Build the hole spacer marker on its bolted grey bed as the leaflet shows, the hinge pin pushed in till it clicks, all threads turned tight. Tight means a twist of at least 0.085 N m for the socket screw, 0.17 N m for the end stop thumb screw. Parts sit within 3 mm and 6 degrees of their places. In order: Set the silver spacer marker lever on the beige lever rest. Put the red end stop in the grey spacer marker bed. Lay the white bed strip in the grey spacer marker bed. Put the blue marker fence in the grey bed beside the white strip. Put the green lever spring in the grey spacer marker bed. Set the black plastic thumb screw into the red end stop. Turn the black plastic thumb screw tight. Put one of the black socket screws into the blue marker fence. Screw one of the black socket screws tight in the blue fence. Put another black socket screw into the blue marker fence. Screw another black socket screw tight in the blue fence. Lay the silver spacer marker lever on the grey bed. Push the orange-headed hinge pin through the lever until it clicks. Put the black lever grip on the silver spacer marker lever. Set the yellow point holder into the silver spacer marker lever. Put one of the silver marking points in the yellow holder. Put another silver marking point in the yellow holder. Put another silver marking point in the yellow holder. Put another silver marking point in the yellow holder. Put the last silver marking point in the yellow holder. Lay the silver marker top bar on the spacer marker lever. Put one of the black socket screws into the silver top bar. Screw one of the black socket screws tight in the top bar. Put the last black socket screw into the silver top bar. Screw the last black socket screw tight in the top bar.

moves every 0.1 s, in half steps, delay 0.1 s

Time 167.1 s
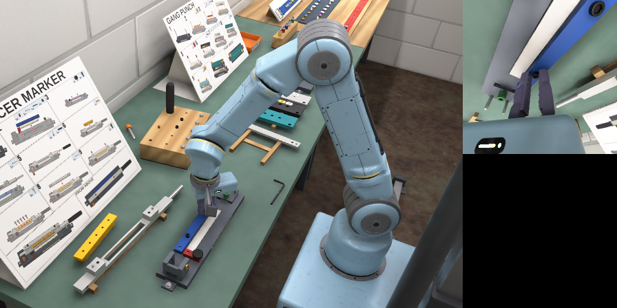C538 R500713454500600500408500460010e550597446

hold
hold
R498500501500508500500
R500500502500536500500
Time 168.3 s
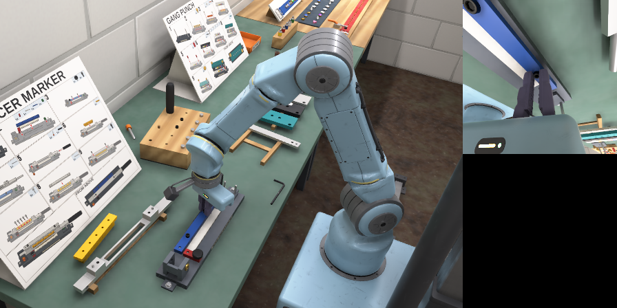C538 R500713455499600500438499578009e549598436

R504500499500610500500
R502500499500600500500e495506472
R502500499500578500500
R500500498500544500500
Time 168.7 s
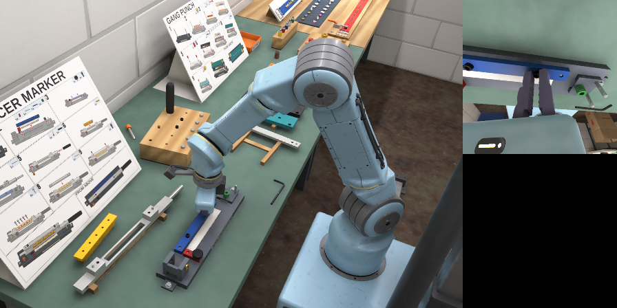C538 R501713455500600500513500599009e548600428

hold
hold
R500500498500498500524
hold
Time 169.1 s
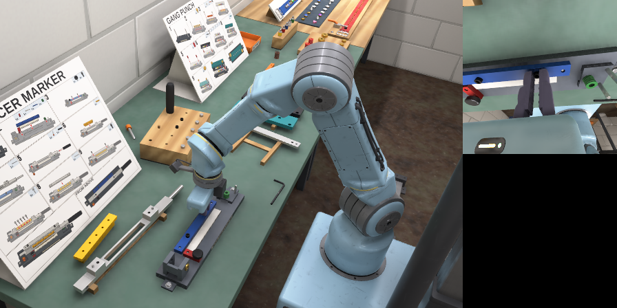C538 R501713455500600501532500595009e548600426

hold
hold
hold
R502500500498500500500
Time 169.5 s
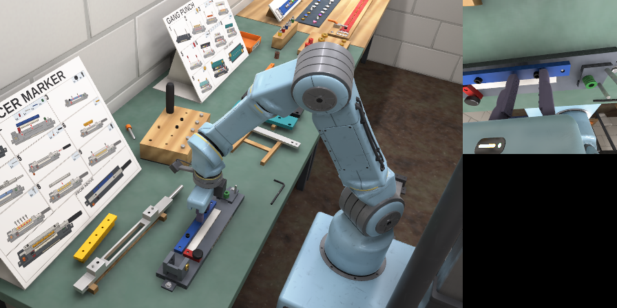C538 R501713455499600501532499595033e548600426

R501496502
R501490504500500500500
R501484502
R484482490500488500500
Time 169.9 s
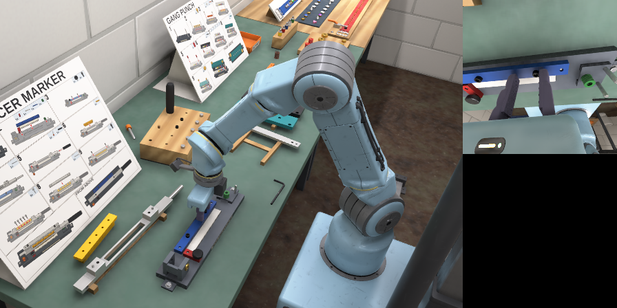C538 R502712456500600500533500595033e548600427

R455482474500468500500
R430484459500450500500
R417486452500438500500
R410488448500430500500
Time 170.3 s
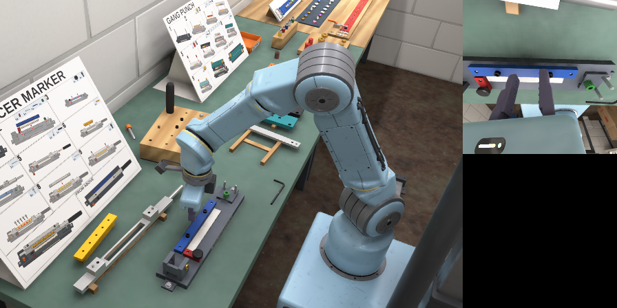C538 R493708450499600500511500599033e547601425

R405490444500426500500
R407492445500428500500
R405494444500428500500
R407496445498430500500
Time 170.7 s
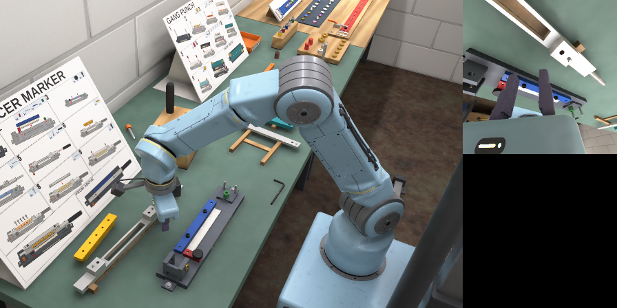C538 R473705438500600501458499591033e538607423

R413496446498432501500
R425496456500440502500
R446500468500458500500
R468500481500474500500
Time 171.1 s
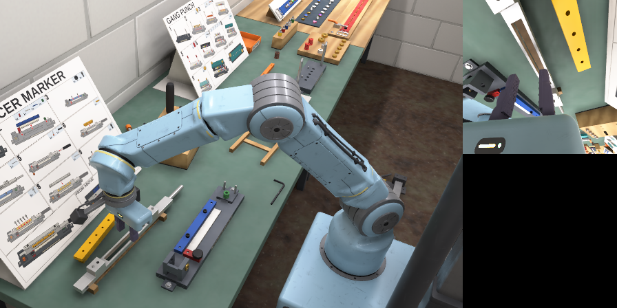C538 R455704427500600500419500559033e528616423

R486500492
hold
hold
R503502505
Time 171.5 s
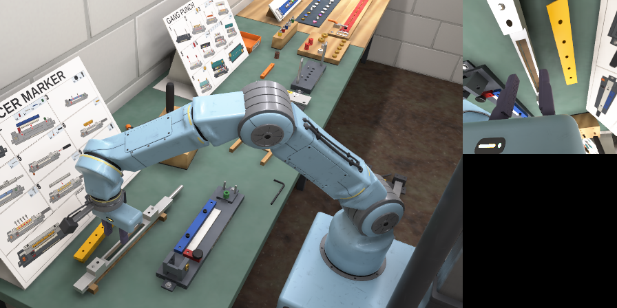C538 R450704424500600500413500549033e525619423

R515510520
R529520539
R530532543
R524538533
